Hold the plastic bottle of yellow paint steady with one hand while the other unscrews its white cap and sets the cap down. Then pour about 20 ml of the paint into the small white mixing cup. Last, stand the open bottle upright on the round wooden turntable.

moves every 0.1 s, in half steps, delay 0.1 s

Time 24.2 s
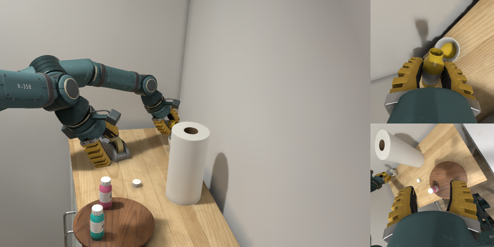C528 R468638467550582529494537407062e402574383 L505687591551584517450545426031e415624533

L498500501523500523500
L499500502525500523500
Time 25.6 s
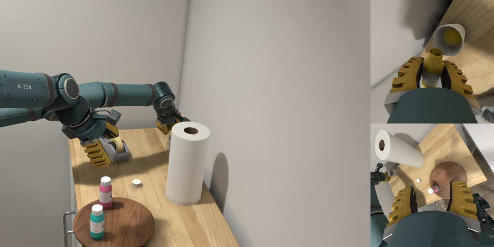C528 R468638467550582529494537407062e402574383 L505686591519583553433550446031e424637521

hold
hold
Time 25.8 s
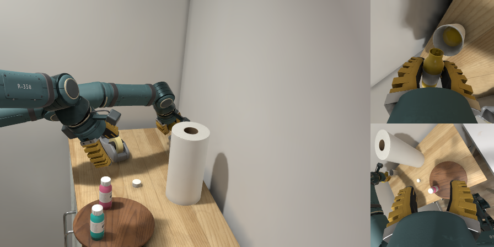C528 R468638467550582529494537407062e402574383 L505686591519583553433550446031e424637521

hold
L500500500492500492500
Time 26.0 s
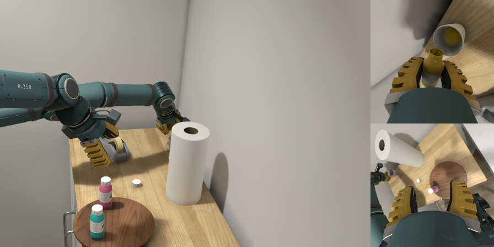C528 R468638467549582529494537407062e402574383 L505686591519583553433550446031e424637521

L499502502483500485500
L498500501477502477500
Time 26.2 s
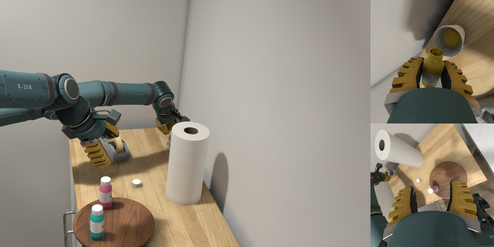C528 R468638467549582529494537407062e402574383 L505686591522584549435550443031e424636521

L498502499474500475500
L501500498472500474500
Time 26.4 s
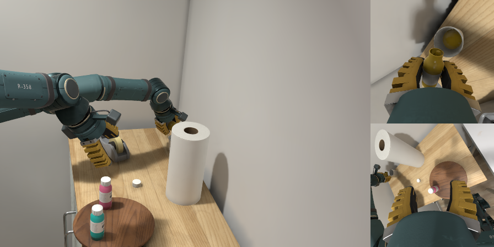C528 R468638467549582529494537407062e402574383 L505687592530586541439550439031e423633523

L502500501472500474500
L502500501472500474500
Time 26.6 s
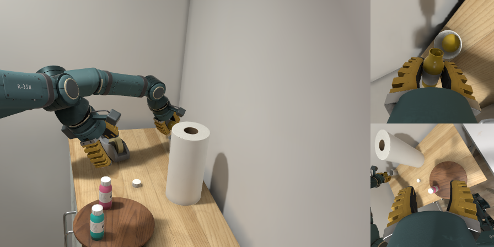C528 R468638467549582529494537407062e402574383 L505687591538587532443549434031e421629525

L501502498472500474500
L501500498478502480500
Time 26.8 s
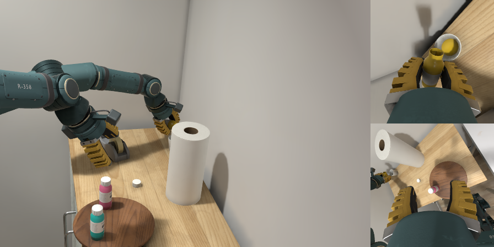C528 R468638467549582529494537407062e402574383 L505687591546586523448547428031e418626529

L502500499487502486500
L501500498491500494500
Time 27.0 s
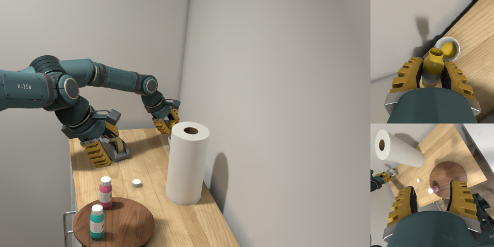C528 R468638467550582529494537407062e402574383 L505687591552584517451545426031e416624533

L500500500
L500498500500500500500
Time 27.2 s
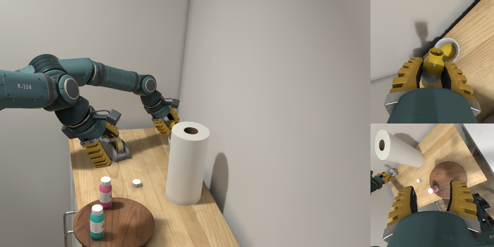C528 R468638467549582529494537407062e402574383 L505687591553583515452544424031e415624534

hold
hold
